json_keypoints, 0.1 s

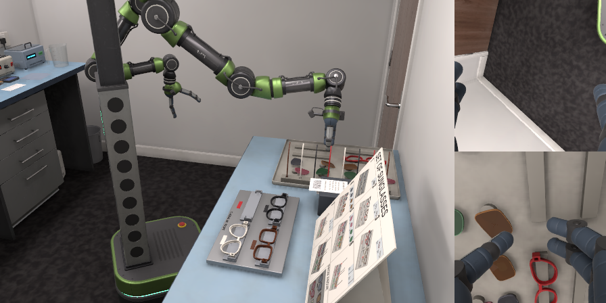R 612 -524 972, 0 -1 -100, 55 83 -1, 34, tips 0 -26 145, 12 25 147, -12 25 147. L 230 195 920, 52 -17 -84, -82 20 -54, 126, tips 0 75 145, 12 -74 147, -12 -74 147. Base. Camera -184 -1762 1652, 27 85 -44, 95 -31 -2
{"right": {"points": [612.3, -523.0, 1091.7, 597.3, -546.4, 971.9, 627.0, -501.8, 971.5], "thumb": [0.0, -25.9, 145.5], "index": [11.5, 24.8, 146.8], "middle": [-11.5, 24.6, 146.6]}, "left": {"points": [167.7, 215.3, 1020.5, 169.9, 209.6, 880.2, 289.3, 180.9, 959.2], "thumb": [0.0, 75.2, 145.4], "index": [11.5, -74.1, 146.5], "middle": [-11.5, -74.1, 146.5]}, "base": [0.0, 0.0, 0.000]}

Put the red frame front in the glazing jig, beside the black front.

{"right": {"points": [619.0, -527.0, 1085.4, 603.2, -550.1, 965.6, 633.0, -505.2, 965.1], "thumb": [0.0, -26.2, 145.5], "index": [11.5, 24.9, 146.7], "middle": [-11.5, 23.8, 146.5]}, "left": {"points": [174.3, 211.7, 1020.2, 175.4, 206.6, 879.8, 295.5, 177.6, 957.9]}, "base": [44.3, -21.1, -0.001]}
